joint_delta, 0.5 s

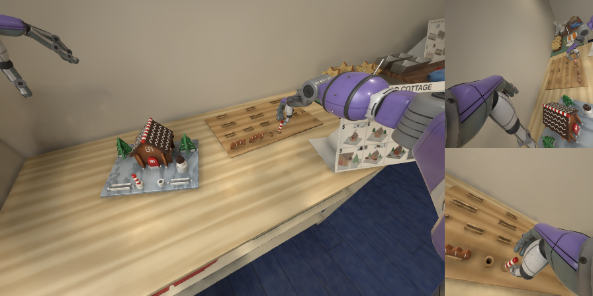R joints 96 67 -81 62 78 -42 16, 589 -534 84, 0 0 -100, 96 -27 0, 27, tips 15 25 124, 24 68 125, 7 68 125, -10 40 66. L joints 106 32 -39 70 82 -80 -21, 650 151 374, 17 -20 -97, -63 74 -26, 96, tips 15 12 123, 21 -106 124, 4 -106 125, -13 -107 122. Torso joints 428. Base. Camera 161 -34 512, 64 -30 -71, -43 -91 0

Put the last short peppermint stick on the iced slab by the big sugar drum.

R452471502456509552487492t500504499i499497500m500497499r500501500
